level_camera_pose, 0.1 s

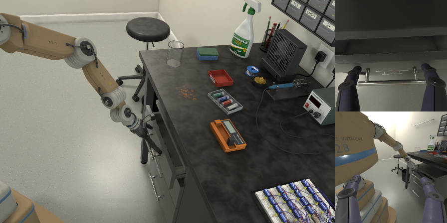R -364 545 244, 5 13 99, 99 8 -6, 126, tips 0 -74 146, 0 74 147. L 39 931 854, 60 78 19, 30 0 -95, 126, tips 0 75 146, 0 -74 147. Camera 1486, 7 66 74, 99 -10 0
R409636311505513599599508494126t500500500i500500500 L510733464560578519530500405126t500500500i500500500

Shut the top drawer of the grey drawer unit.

L518733466563575520530500405126i500501500
